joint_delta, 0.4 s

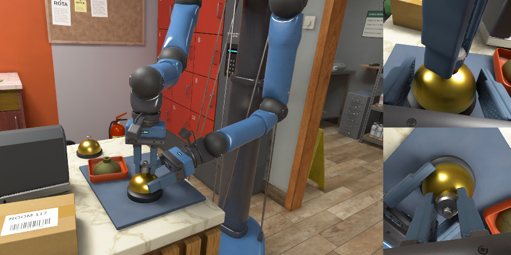R joints -36 48 46 0 -94 170, 580 144 87, 1 0 -100, 72 -69 0, 28. L joints -2 -10 96 47 -19 129, 576 142 53, 92 -28 -28, -30 -96 -1, 81. Torso joints 711. Base. Camera 1002 669 442, -70 -63 -33, -68 73 6

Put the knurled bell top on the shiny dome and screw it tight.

R500500500500500515518 L498500500482509524512 B500500500
